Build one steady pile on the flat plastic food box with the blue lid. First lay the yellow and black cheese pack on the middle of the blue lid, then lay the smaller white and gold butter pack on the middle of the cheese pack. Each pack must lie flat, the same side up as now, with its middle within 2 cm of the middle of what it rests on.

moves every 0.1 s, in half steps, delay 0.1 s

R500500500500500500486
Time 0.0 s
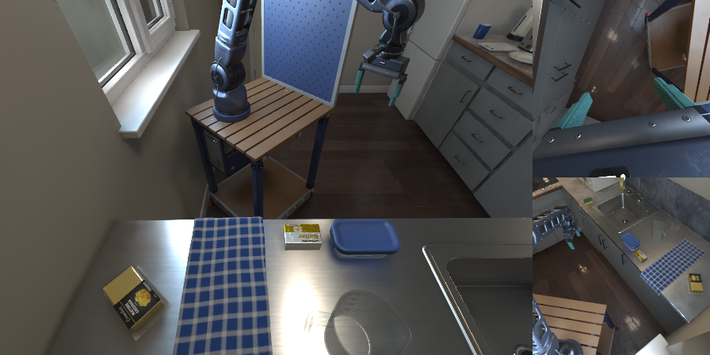C547 R587596429500600500428500570110e494494501

R489502492
R470506477500498500500
R445512456500496500500
R422516436500490500500
R407520424500484500500
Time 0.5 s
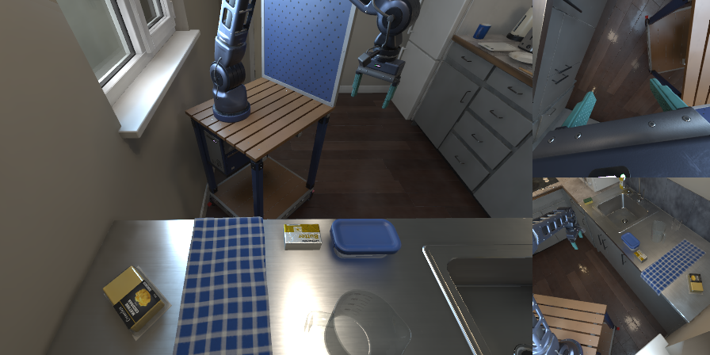C547 R581597424500600500427500569096e493494501

R397520417500478500500
R395522416500472500500
R394520414500468500500
R394522414500466500500
R394522414500466500500
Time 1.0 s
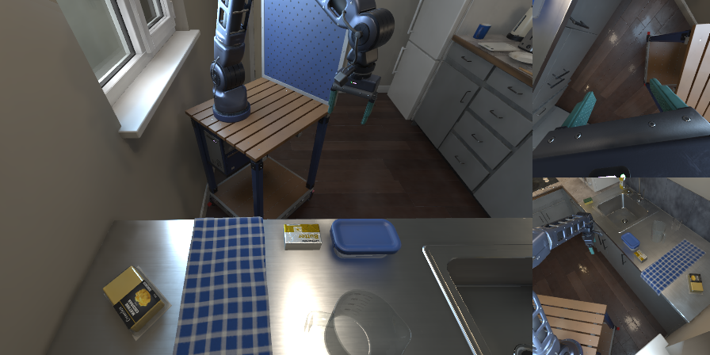C547 R560602407500600500416500554096e486494496

R394522414500466500500
R394522414499466501500e482508466
R392522413499466501500
R394522414499466501500
R394522414500466500500
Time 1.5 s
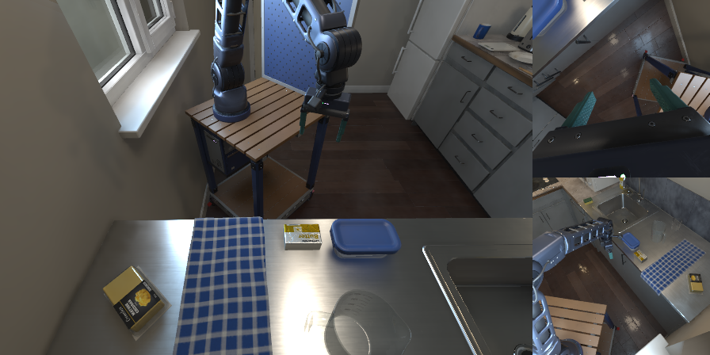C547 R537606389500600500405500532096e481495489

R394522414500468500500
R394522414500468500500
R394522414500466500500
R394522414499466501500
R394524414499466501500
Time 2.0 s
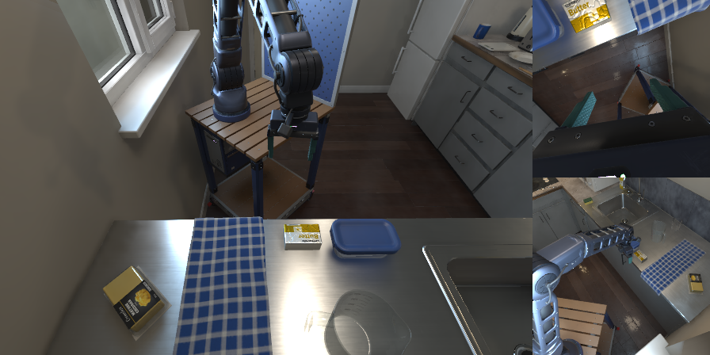C547 R517610373500600500401500510096e476498478

R394522414499466501500e473526441
R392522413500466500500e472528440
R394522414500466500500
R394522414500466500500
R394522414500466500500
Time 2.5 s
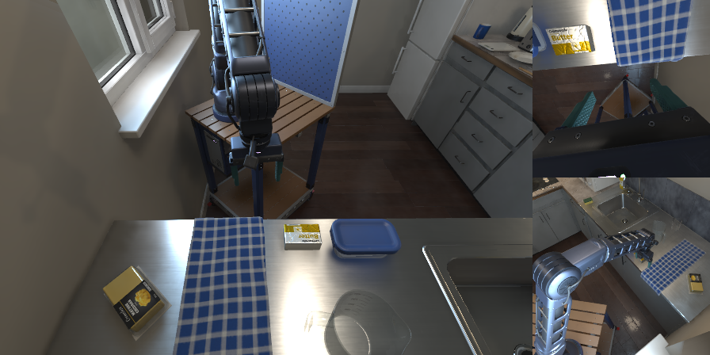C547 R492616353500600500402500482096e470504465

R392522413500466500500
R392522413500466500500
R394522414499466499500
R394522414497466500500
R392524416499468501500
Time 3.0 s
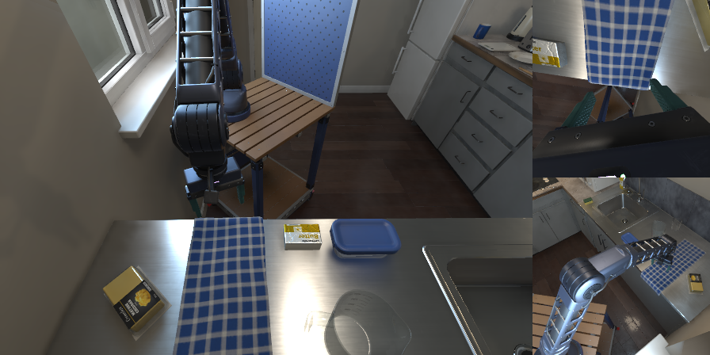C547 R470620335500600500409501458096e460512451

R394524414499466501500
R394524414500466500500
R394522414500466500500e448568433
R394524414500466500500e448574433
R395526416500470500500e448580433
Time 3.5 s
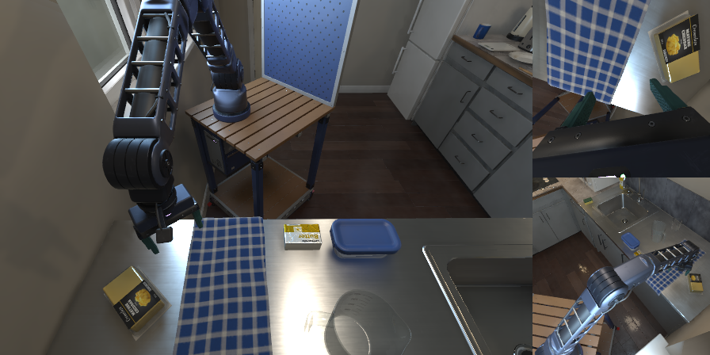C547 R447625317500600501422500437096e448525437

R394532414499472499500e445586433
R399540420497478500500
R407552424499484501500
R427558441
R451560461
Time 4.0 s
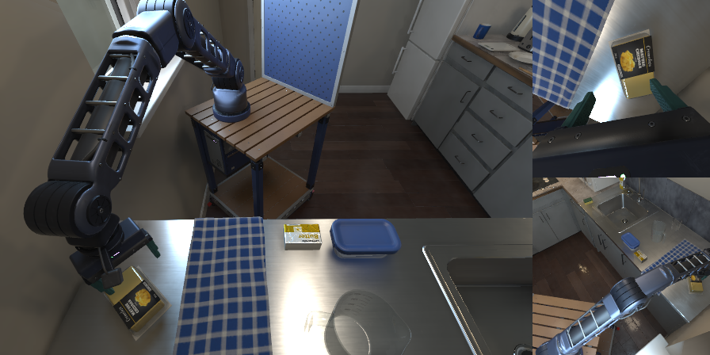C547 R426633300500600500434500425096e437543422

R474546481
R489528492
hold
hold
hold
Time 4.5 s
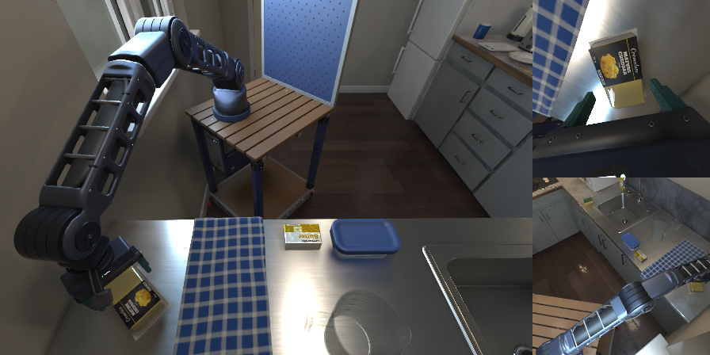C547 R421641296500600500435500424096e434553417

R505512491500498500500
R510528484
R510552484500496500500
R507562490
R503562497
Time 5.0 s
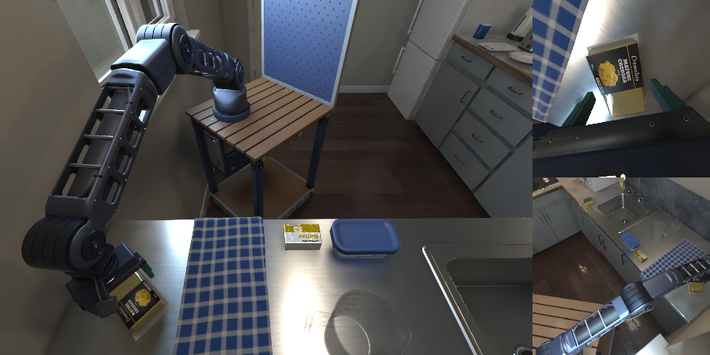C547 R423646294500600500436500423096e435556415

R501550499
R501536501
R500526500
R500514500
hold
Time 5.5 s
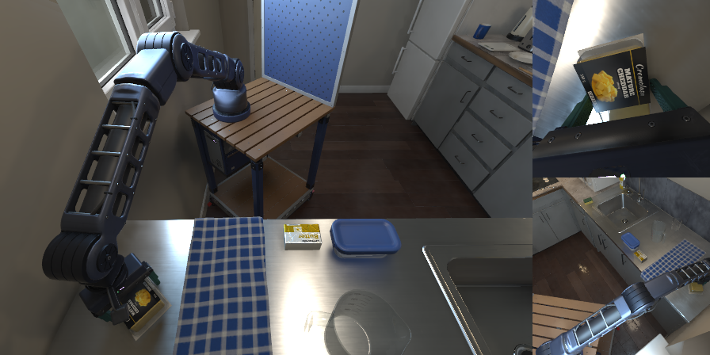C547 R423655294500600500436500423096e434560413

hold
R500504500500500500495
hold
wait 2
R500504500500500500495
hold
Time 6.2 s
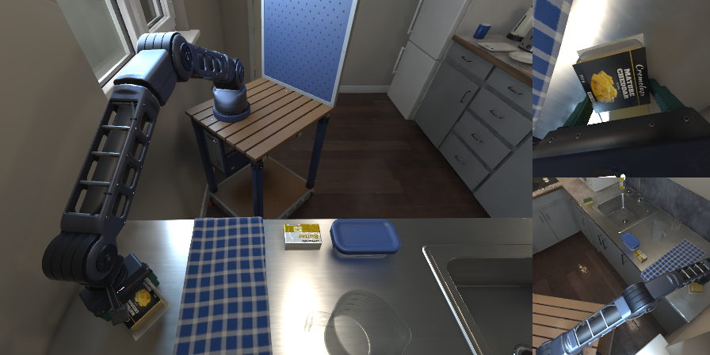C547 R423655294500600500436500423092e434560413

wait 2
R501480501
R504454501
R524420507500498500500
R550404512500496500500
R582410521500490500500
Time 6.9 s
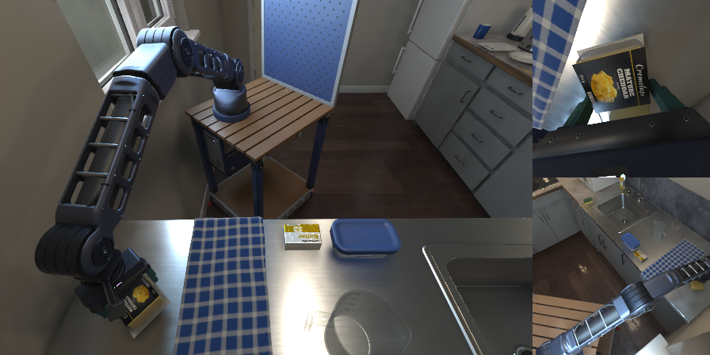C547 R425648294500600500437500423091e435557414

R607426528500486500500
R622448532500482500500
R631462534500480500500
R634474534500480500500
R636480534500480500500
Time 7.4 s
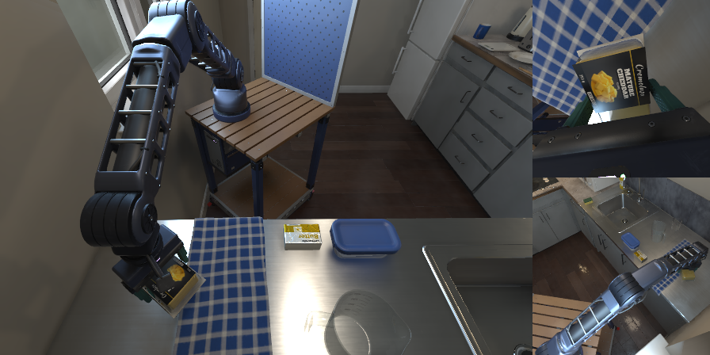C547 R445636299500600500444500417091e444545420

R636484534500480500500
R634482534500480500500
R635484536501478499500
R635484536501478499500
R636484534500478500500
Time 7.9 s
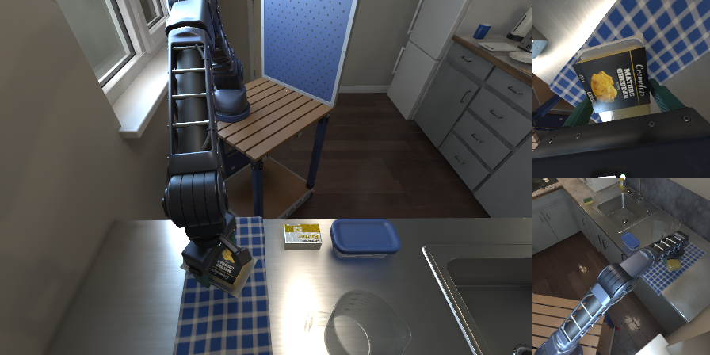C547 R476632307500600500459500409091e455538425

R635484536500480500500e563486516
R635484536500480500500
R636484534500480500500
R635484533500480500500
R636484534500478500500
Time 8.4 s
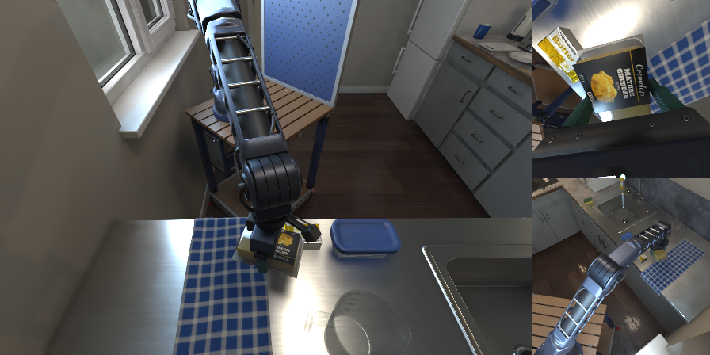C547 R505629314500600500473500404091e468535428

R635484536500478500500
R634484534500480500500
R635486536501480499500
R635486536501480499500
R635490536500480500500
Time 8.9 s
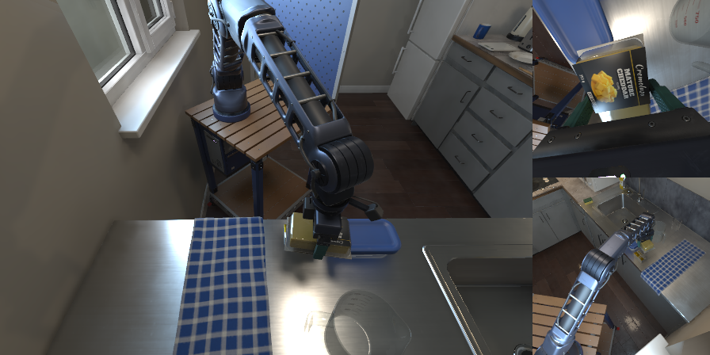C547 R533627321500600500488500401091e480536430

R635494533499480499500
R632508533500484500500
R621522530500488500500
R591536524
R555542515
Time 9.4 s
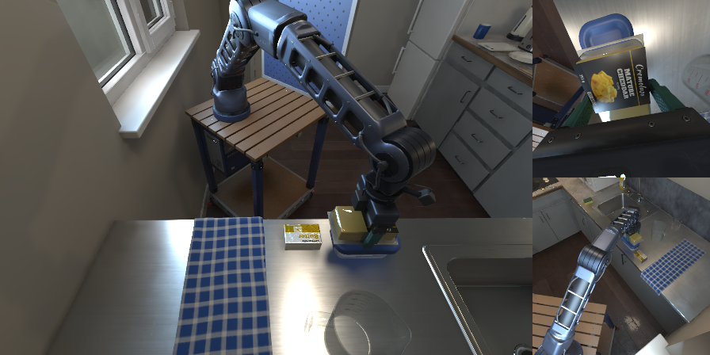C547 R561628328500600500500500400091e493541430

R524532507
hold
hold
hold
hold
R500498500
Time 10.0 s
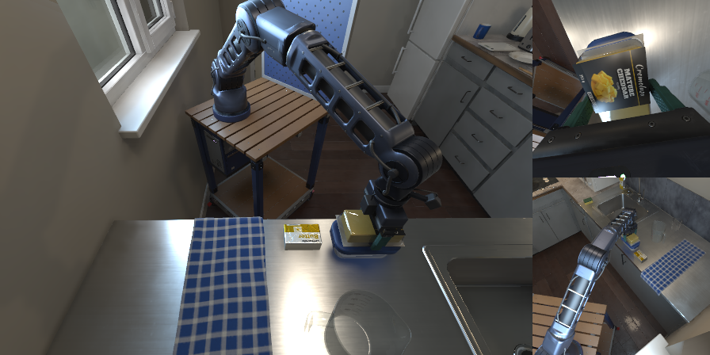C547 R566633329500600500501500400091e497544429

R500500500
R500512500
R497522500
R497526500
R497522500
hold
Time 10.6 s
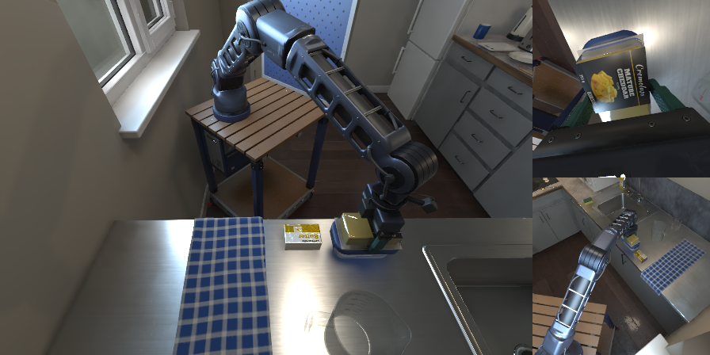C547 R565637329500600500501500400091e497545429

R500504500
hold
hold
R500498500
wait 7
R500500500500500500514
R500500500500500500512
hold
hold
hold
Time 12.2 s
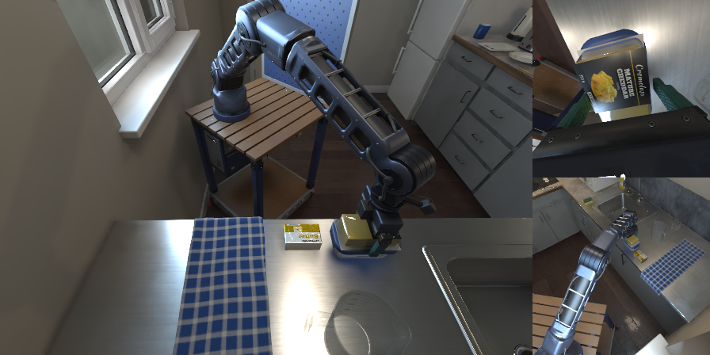C547 R565638329500600500501500400104e497545428

hold
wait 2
R500476500
R499452501
R487418502
R472404503500500500495
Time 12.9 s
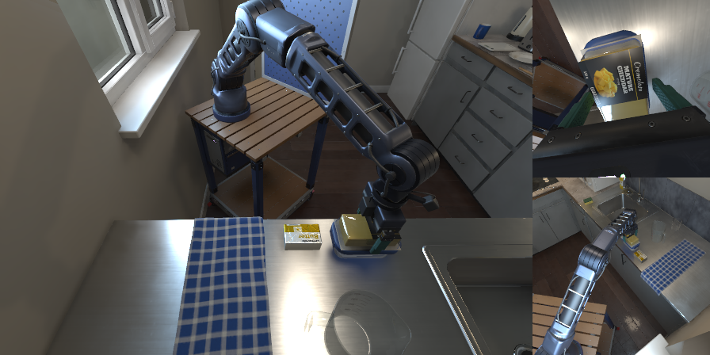C547 R565633329500600500501500400103e497544429

R436414505
R404438510
R376472514
R369496515
R370526517500500500495
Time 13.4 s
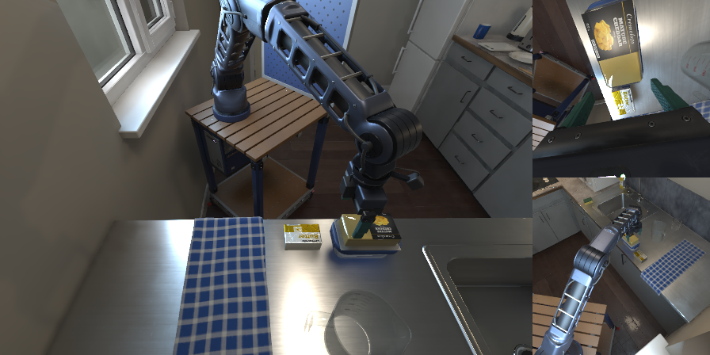C547 R551620330500600500501500400098e487533434

R379550514
R401578510500500500495
R428596508
R459592505501500501497
R477576503
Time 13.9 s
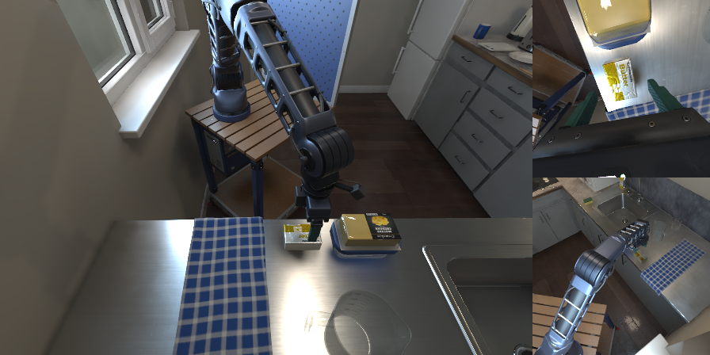C547 R527634333500600500501500400085e474527437

R493548502
hold
hold
hold
hold
R500514500
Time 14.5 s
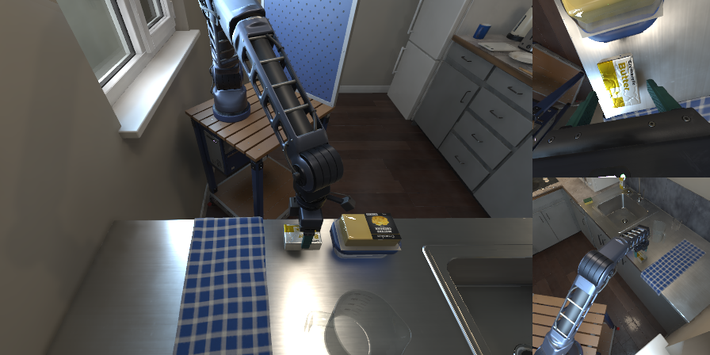C547 R525642333500600500501500400085e474529434

R500530500
R500546500
R500552500
R500548500
R500540500
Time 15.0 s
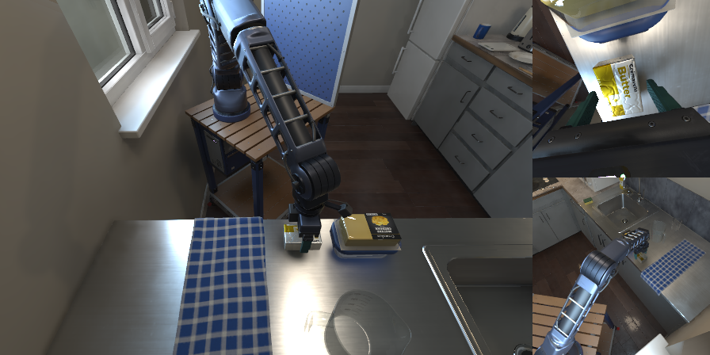C547 R525649333500600500501500400085e474532432

R500524500
hold
hold
R500500500500498500495
hold
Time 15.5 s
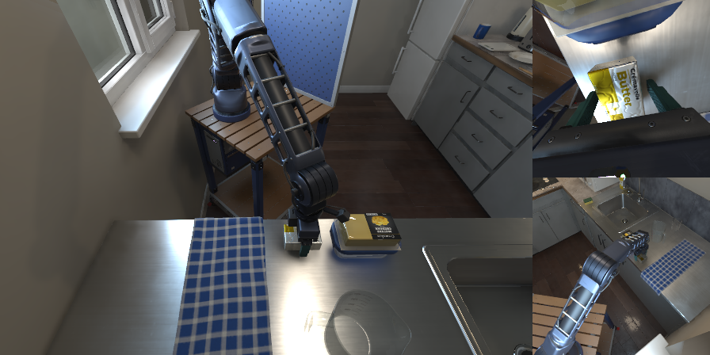C547 R525653333500600500501500400085e474534430

hold
hold
R500500500500500500495
hold
R500500500500500500495
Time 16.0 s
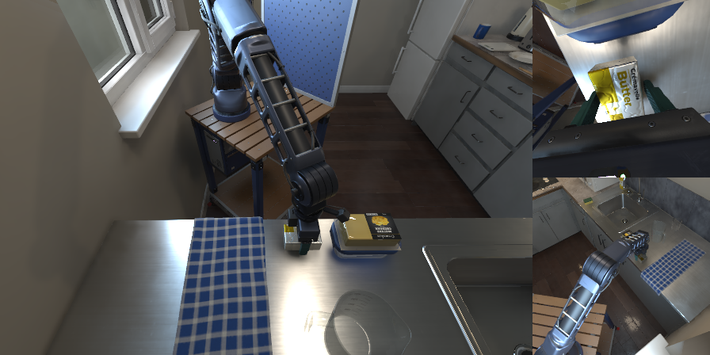C547 R525653333500600500502500400075e474534430

hold
R500498500500500500495
hold
R500498500500500500495
R500500500
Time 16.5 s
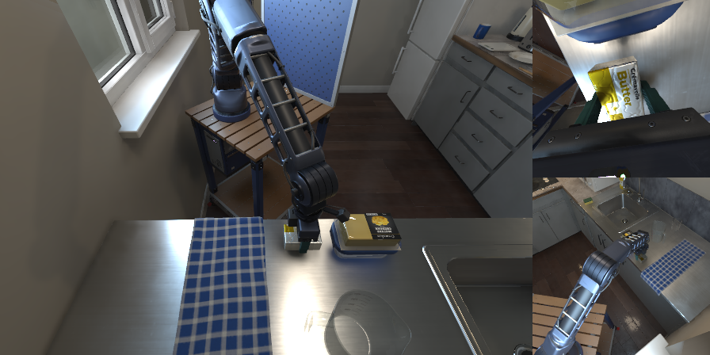C547 R525653333500600500502500400065e474534430

R500500500500500500495
hold
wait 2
R500478500e504488510
R500452500
R500414500
